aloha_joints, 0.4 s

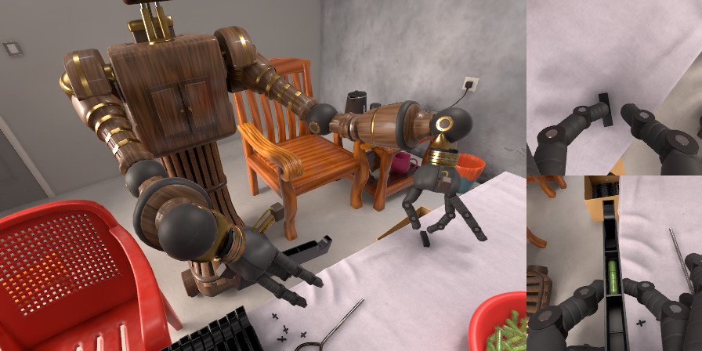R joints 55 -12 53 33 -106 16, 682 31 104, -10 62 -78, 99 9 -5, 10, tips 0 -15 144, 23 78 145, 0 12 146, -23 78 145. L joints 53 23 50 38 -96 24, 730 388 51, 22 -35 -91, -82 -57 2, 12, tips 0 16 145, 23 -102 130, 0 -14 146, -23 -102 130. Torso joints 595. Camera 990 -112 528, -78 32 -54, 44 89 -11
[0.930, 0.398, 0.868, 0.656, -1.683, 0.423, 0.10, 0.000, 0.016, 0.145, 0.023, -0.102, 0.130, 0.000, -0.014, 0.146, -0.023, -0.102, 0.130, 0.965, -0.212, 0.931, 0.578, -1.846, 0.277, 0.08, 0.000, -0.015, 0.144, 0.023, 0.078, 0.145, 0.000, 0.012, 0.146, -0.023, 0.078, 0.145, 0.595]

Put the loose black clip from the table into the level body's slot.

[1.062, 0.290, 0.722, 0.244, -1.758, 0.553, 0.22, 0.000, 0.024, 0.145, 0.023, -0.103, 0.129, 0.000, -0.022, 0.146, -0.023, -0.103, 0.129, 0.965, -0.212, 0.932, 0.578, -1.847, 0.278, 0.00, 0.000, 0.010, 0.131, 0.023, 0.079, 0.145, 0.000, -0.024, 0.123, -0.023, 0.079, 0.145, 0.595]
